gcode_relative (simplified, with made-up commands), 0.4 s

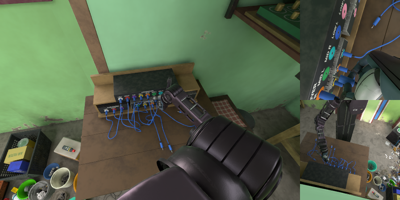R 422 -356 134, 78 35 -52, -34 -47 -82, 2, tips 15 28 90, 15 48 93, 5 38 53, -9 36 47, -18 35 43. Base. Head -41 54. Camera 105 -51 744, 45 -38 -81, -65 -76 0

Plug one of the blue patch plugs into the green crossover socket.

G91 G1 X10.5 Y-2.5 Z-5.9 A0.0 B0.0 C0.0 S0.0
